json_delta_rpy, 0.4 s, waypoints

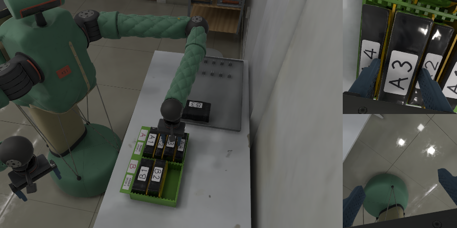R 484 -499 234, 0 0 -100, -32 -95 0, 110. L 713 -26 86, 0 0 -100, -95 -32 0, 57. Camera 1077 -667 1104, -33 58 -75, 86 50 1

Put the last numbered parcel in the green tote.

{"right": {"position": {"x": 0.2, "y": -0.1, "z": -0.1}}, "left": {"position": {"x": 0.7, "y": 7.7, "z": 36.3}, "rotation": {"roll": 0.0, "pitch": 0.1, "yaw": -0.3}}}
